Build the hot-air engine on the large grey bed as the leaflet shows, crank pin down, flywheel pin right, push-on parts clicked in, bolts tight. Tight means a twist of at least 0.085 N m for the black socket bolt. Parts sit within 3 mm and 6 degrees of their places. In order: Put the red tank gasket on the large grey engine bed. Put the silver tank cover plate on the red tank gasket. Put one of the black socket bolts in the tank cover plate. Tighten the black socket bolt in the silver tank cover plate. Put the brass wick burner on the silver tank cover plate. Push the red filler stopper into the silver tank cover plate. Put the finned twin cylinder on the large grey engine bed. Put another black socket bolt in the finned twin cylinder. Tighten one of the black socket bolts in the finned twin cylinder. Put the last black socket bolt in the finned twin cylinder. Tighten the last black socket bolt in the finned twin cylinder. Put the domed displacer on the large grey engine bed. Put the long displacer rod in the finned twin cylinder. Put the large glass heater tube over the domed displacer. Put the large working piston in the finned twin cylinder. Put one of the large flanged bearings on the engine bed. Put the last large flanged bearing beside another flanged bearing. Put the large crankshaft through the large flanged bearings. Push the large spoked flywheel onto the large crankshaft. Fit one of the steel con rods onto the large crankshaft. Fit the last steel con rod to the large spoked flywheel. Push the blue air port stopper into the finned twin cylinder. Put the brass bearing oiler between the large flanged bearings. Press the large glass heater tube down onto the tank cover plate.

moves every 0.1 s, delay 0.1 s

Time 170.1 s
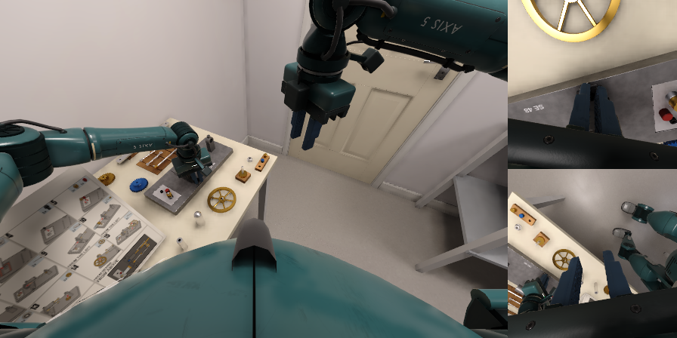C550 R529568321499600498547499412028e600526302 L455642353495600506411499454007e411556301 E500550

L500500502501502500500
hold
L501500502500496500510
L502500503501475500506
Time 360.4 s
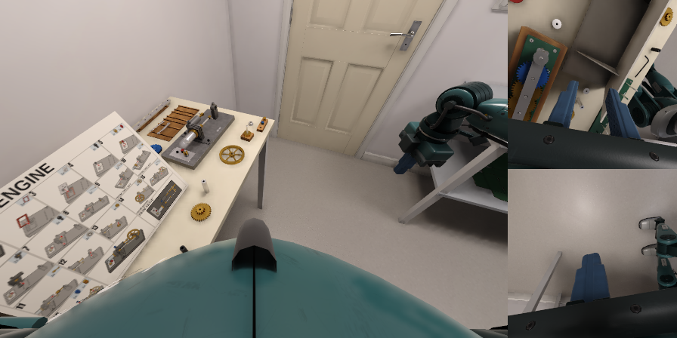C550 R607608335499600500498500400000e634550266 L364568279531595506595470488036e376532208 E500550

L445524475500507509500
L447528476500507509500
L449532477500507509500
L452538478499508510500
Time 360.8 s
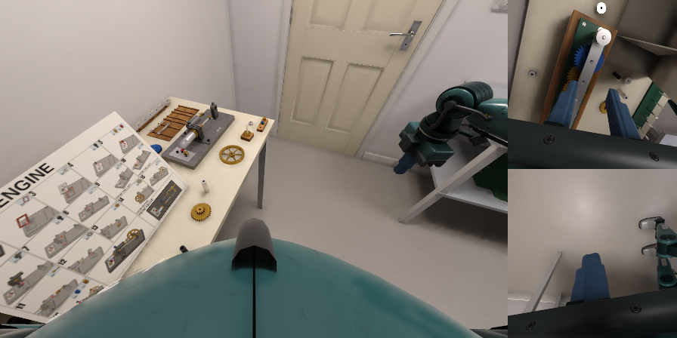C550 R607608335499600500498500400000e634550265 L340579268520598504596481479036e376530208 E500550

L455542480499508510500
L462544482499507509500e497510507
L470542483499505509500
L478534487499504507500
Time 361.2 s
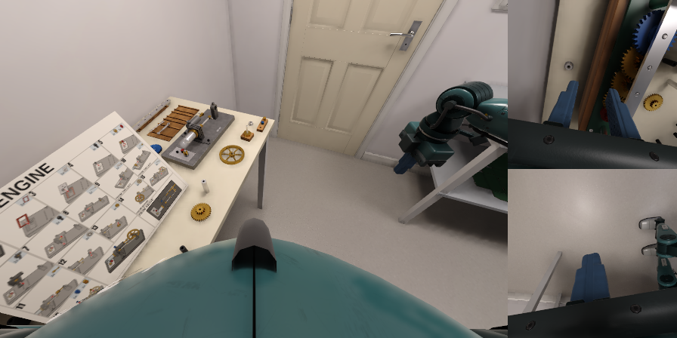C550 R607608335499600500498500400000e634550265 L321596259508600501595493468036e375533211 E500550

L486524492499503505500
L493512497
L498503499
hold
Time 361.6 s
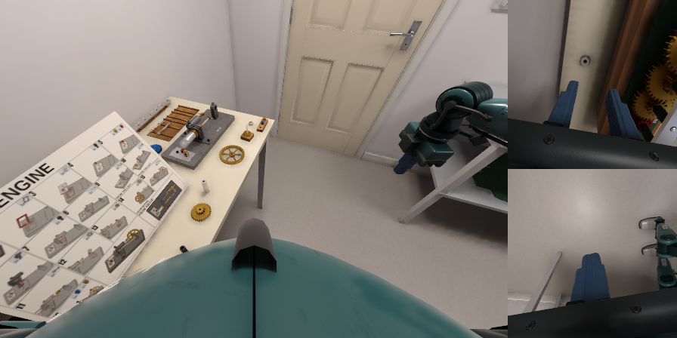C550 R607608335499600500498500400000e634550265 L315607255500600500593500464036e374535213 E500550

hold
hold
L499509500
L498518501
L497523502
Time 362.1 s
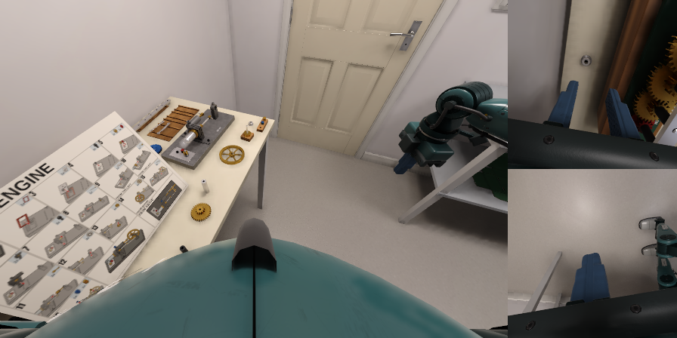C550 R607608335499600500498500400000e634550265 L314609255500600500593500464036e374535213 E500550

L496525502
L497524501
L498522501
L498520501
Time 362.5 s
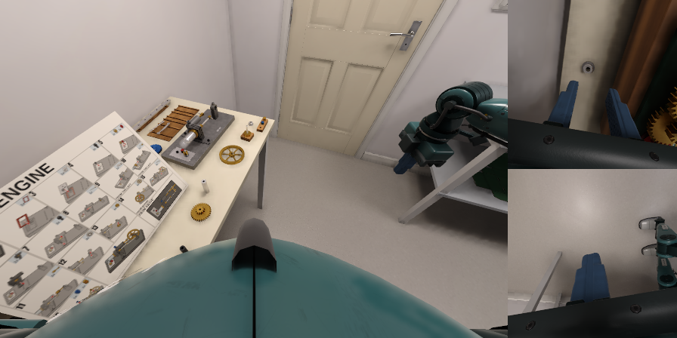C550 R607608335499600500498500400000e634550265 L313619255500600500593500464036e373538218 E500550

L498518501
L498516500
L498514500
L499508500
